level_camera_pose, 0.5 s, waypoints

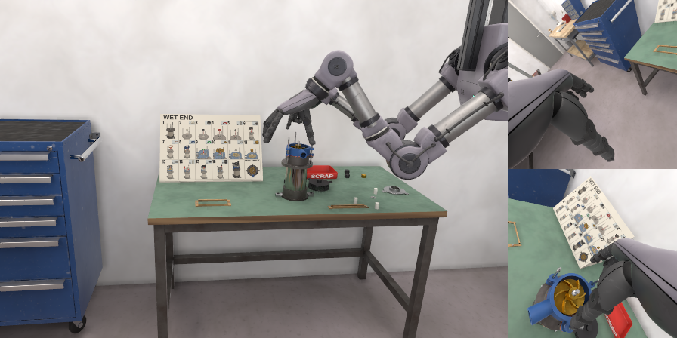R 209 340 1680, 0 100 0, -73 0 69, 70, tips 15 -12 123, 26 102 125, 5 45 78, -11 40 66, -27 38 59. L 106 240 1040, 0 100 0, 98 0 -19, 96, tips 15 12 123, 26 -105 124, 5 -106 125, -16 -106 122, -40 -102 103. Base. Camera 653, 1 30 95, 100 -4 0
R552585670500600500427500569070t500500500i500500500m500500500r500500500l500500500 L527560510500600500598500481096t500500500i500500500m500500500r500500500l500500500 B500500500

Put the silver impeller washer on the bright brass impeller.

R563586671500600500436500577058t500509501i499490500m500499496
